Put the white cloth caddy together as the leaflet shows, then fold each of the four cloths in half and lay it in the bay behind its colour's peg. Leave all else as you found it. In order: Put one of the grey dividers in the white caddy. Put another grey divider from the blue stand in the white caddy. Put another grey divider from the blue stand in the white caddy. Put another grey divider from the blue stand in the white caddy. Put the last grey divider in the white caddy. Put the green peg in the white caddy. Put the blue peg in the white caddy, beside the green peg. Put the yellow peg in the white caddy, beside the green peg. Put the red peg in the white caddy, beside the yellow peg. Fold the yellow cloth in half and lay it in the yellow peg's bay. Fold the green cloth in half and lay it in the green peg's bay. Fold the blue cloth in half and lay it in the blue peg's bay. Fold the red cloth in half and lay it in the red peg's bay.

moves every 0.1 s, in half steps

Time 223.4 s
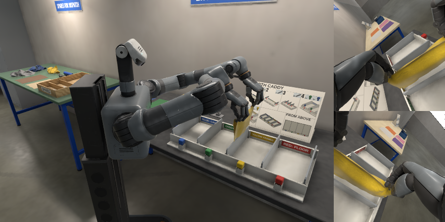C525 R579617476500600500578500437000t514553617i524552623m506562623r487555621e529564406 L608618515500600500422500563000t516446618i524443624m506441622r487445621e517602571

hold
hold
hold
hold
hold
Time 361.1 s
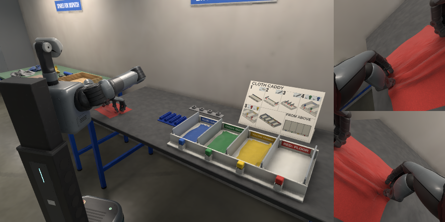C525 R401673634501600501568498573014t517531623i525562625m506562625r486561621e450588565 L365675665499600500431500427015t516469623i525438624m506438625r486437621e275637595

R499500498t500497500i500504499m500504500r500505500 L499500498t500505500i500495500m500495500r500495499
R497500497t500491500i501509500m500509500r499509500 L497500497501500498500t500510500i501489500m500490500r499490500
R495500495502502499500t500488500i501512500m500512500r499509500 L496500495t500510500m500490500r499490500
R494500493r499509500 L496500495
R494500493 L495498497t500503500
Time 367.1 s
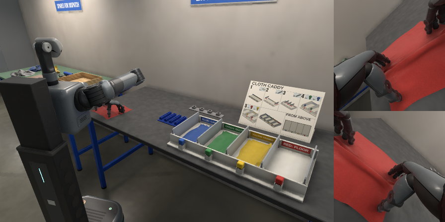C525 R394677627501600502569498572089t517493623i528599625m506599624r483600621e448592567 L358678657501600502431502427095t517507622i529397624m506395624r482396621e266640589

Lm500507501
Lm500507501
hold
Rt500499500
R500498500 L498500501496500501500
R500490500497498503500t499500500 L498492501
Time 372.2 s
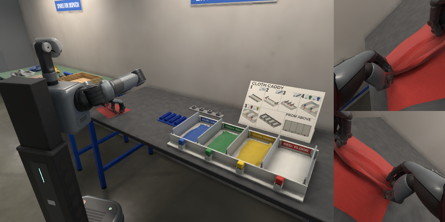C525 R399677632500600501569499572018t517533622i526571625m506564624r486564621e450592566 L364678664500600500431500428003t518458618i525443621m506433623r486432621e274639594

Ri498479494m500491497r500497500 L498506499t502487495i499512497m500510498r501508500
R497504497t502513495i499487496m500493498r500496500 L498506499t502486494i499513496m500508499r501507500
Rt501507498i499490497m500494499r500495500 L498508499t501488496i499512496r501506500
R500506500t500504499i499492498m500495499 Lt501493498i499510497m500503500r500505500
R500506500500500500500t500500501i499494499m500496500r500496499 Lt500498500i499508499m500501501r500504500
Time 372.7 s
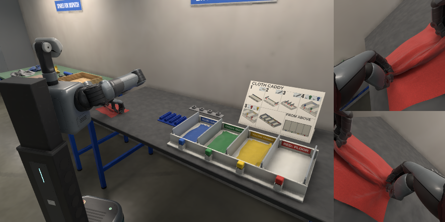C525 R399677631500600500569499572000t518546618i525560623m506558623r486558621e450592566 L364678663500600500431500428000t518458619i524443623m506443622r487444621e274639594

Rt499496503i500496500m500497500 Lt500502501i499506499m500500501r500503500
Rt499494503i500498500r500497500 Lt500503502i500505500r500503500
Rt499493503m500498500 Lt500504502i500504500m500500501
Ri500499500r500498500 L498512499i500503500r500502500
Rt499494502i500500501 Lt500503501r500502500
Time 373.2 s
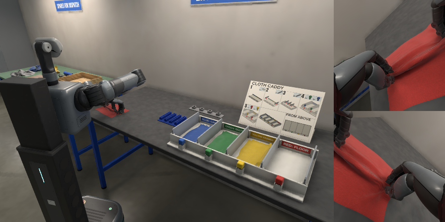C525 R399677631501600501569499572001t518540621i525559624m506556624r487554621e450592566 L364678664501600501431501428003t517463622i524445625m506443624r487448621e274639594

Lm500501500
Rr500499500
Lt500501501
Rt500498501 Lt500501501
Rt500501500i500499499m500499500 L498512499t500497500i500504499m500501500r500501500
R499506498t501508497i500495498m500497499 L498510499t501490497i499508497m500503499
R499504498t502515495i499491497m500495498r500499500 Lt502483494i499512496m500505499r500501500
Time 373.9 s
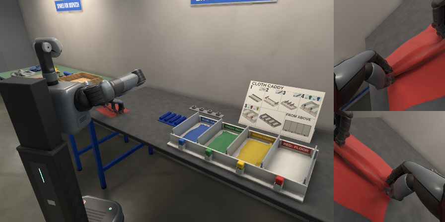C525 R399677631500600501569499572002t517539622i525559624m506554624r487553621e450592566 L364678664501600501431501428001t517462623i524446625m506445624r487450621e274639594

L498508499m500505498r500501500
Li499512496m500504499r500501500
Rt501510496i499492497m500495498r500499500 L495506497t502485494i499513495m500504499r500502500
Ri499491497
hold
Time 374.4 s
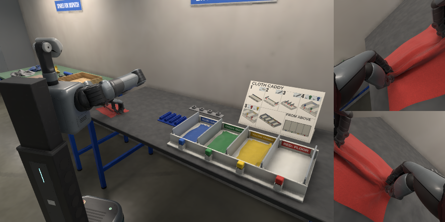C525 R399677631500600501569499572000t518543621i524557624m506554624r487552621e450592566 L364678663500600500431500428000t517461622i524446625m506448624r487452621e274639594

L498506501i499513495
Rt501511496m500495498
Lt502484494m500504498
Rr500499500 Li499513495
R500504500i499491497m500494498
R500502500
R498498501i499490497 L498502499
R498494501t501512495r500499500 L498496499i499513495
R498486501 L500488500
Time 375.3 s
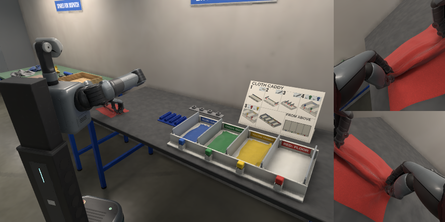C525 R399676631500600500569500572000t518542621i524556624m506553624r487550621e450592566 L363677663500600500431500428000t517462622i524447625m506448623r487452621e274639594

R501480502m500494497 L500482500
R502478499 L499478498t502483494
R500478500 L499476498
R500478500 L500476500i499513495
R500478500 L501478502m500504498
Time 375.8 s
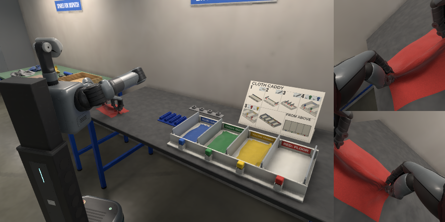C525 R399670631500600500569500572000t518542621i524556624m506553624r487550621e451589565 L363671663500600500431500428000t517462623i524447625m506448623r487452621e273637595

R500480500 L500480500i499514494
R500482500 L500482500
R500486500 L502486499
R500490500 L502490499
Lt502483493
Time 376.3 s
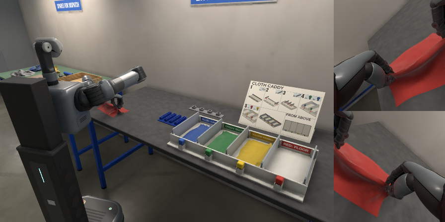C525 R399666631500600500569500572000t518542621i524556624m506553624r487550621e452587564 L364667663500600500431500428000t517461623i524447625m506448623r487452621e274636596

hold
hold
R500494500 L498494501
R500486500 L500486500
R500478500e496480499 L499478498
R500472500e499478496 L499474498
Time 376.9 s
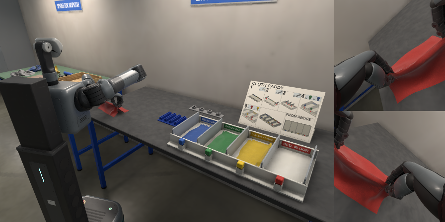C525 R399662631500600500569500572000t518542621i524556624m506553624r487550621e452585563 L364664663500600500431500428000t517461623i524447625m506448623r487452621e274635597

R500466500499500498500 L500468500
R499462502 L500464500
R499462502 L500460500
R498462501 L498460501
R494460502 L496462501
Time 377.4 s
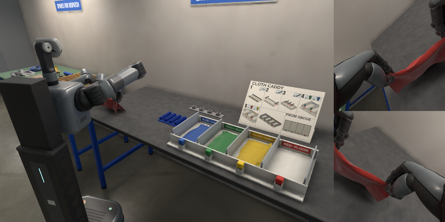C525 R398652632501600500569499572000t518542621i524556624m506553624r487550621e452581562 L363654663500600500431500428000t517461623i524447625m506448623r487452621e274631599

R492460502500502500500 L497462503
R490462503 L495462504500502500500
R488464503498504501500 L491464505500504500500
R485464504e483478507 L490464507500504500500
R483466505500504500500 L488464510500504500500
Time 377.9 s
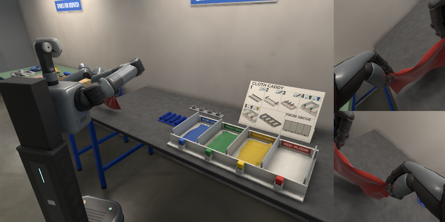C525 R395642633500600500571500571000t518542621i524556624m506553624r487550621e450576562 L361643665500600500429500430000t517461623i524447625m506448623r487452621e274627601

R479466508502506499500 L484466511500504500500
R477468508500506500500 L483466513500504500500
R475468507499506498500 L483466513500506500500
R475468507499506498500 L483468513500506500500
R475468507500506500500 L481468514500506500500
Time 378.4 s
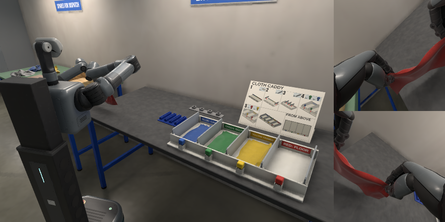C525 R388633635501600499575500566000t518542621i524556624m506553624r487550621e444572566 L357634668500600500426500433000t517461623i524447625m506448623r487452621e273622602

R475470507500506500500 L481468514500506500500
R473470508500506500500 L481468514500506500500
R473470508500506500500 L481468514500506500500
R475470507500506500500i499491496 L481470514500508500500
R477470507502506499500 L481470514500506500500
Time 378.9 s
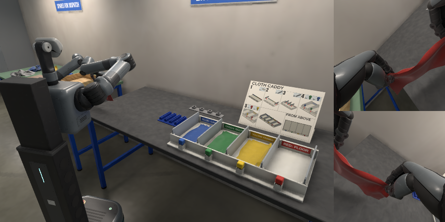C525 R381624637500600500579500562000t518542621i524556624m506553624r487550621e437570569 L351626672500600500421500438000t517461623i524447625m506448623r487452621e272617604

R479474506502504499500e475486507 L483472513500504500500
R481478505500504500500e476486505 L486478510500504500500
R485482504m500494498 L490482507500504500500
R488488503500502500500 L493486506
R494494502 L497492503500502500500
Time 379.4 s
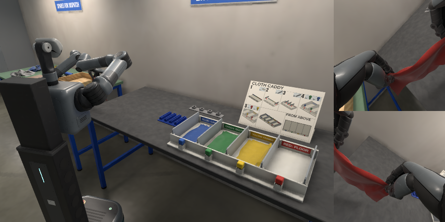C525 R376619638500600500581500559000t518542621i524556624m506552624r487550621e431567571 L348621675500600500420500441000t517461623i524447625m506448623r487452621e273614605

hold
R502498499
hold
hold
hold
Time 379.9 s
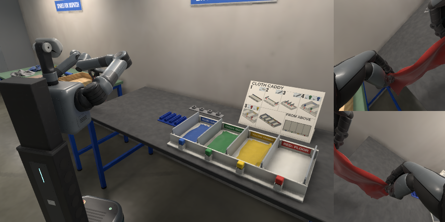C525 R377619638500600500581500559000t518542621i524556624m506552625r487550621e431567571 L348621675500600500419500441000t517461623i524447625m506448623r487452621e273614605

hold
hold
hold
hold
hold
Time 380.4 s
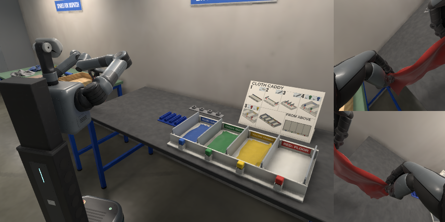C525 R377619638500600500581500559000t518542621i524556624m506552625r487550621e431567571 L348621675500600500419500441000t517461623i524447625m506448623r487452621e273614605

hold
hold
R499500498
hold
hold
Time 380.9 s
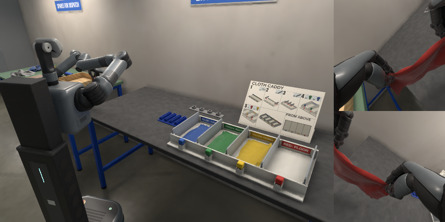C525 R377619638500600500581500559000t518542621i524556624m506552625r487550621e431567571 L348621675500600500419500441000t517461623i524447625m506448623r487452621e273614605

hold
hold
hold
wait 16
R500492500 L500492500
R500484500 L500484500
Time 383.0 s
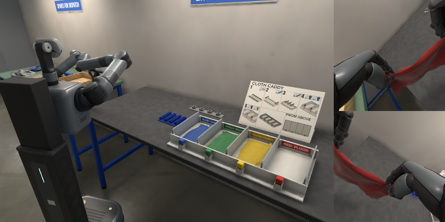C525 R377619638500600500581500559000t517542621i524556624m506552625r487550621e431567571 L348620675500600500419500441000t517461623i524447625m506448623r487452621e273613605

R500478500500502500500 L502478499
R502476499 L501478498
R502478499 L499480498
R500482500 L500482500
R499490498 L500488500
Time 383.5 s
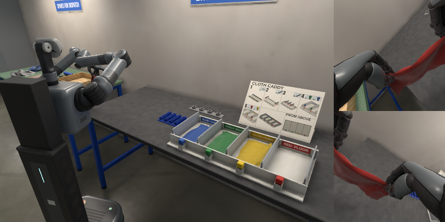C525 R377613638500600500581500559000t517542621i524556624m506552625r487550621e430565570 L348615675500600500419500441000t517461623i524447625m506448623r487452621e274611606

R499496498 L500496500
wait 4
R500500500
B500500498
B500500493
B500500487
